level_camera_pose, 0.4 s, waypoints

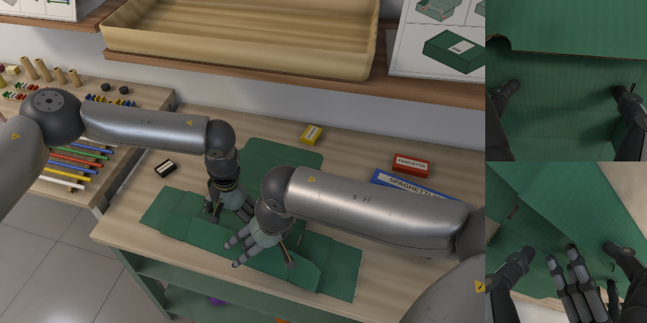R 23 709 385, -4 95 31, -89 11 -44, 81, tips 0 -47 145, 23 102 129, 0 51 145, -23 102 129. L -73 744 466, 0 100 1, -92 0 39, 112, tips 0 67 144, 23 -99 132, 0 -63 146, -23 -99 132. Base. Camera 763, -4 75 66, 100 6 0
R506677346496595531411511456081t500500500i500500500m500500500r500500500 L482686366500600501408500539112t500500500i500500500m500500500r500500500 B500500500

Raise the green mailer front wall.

R504673342494599516423505436062m500480503 L482690367497600501408497539110t500498500i500498498m500500502r500498498
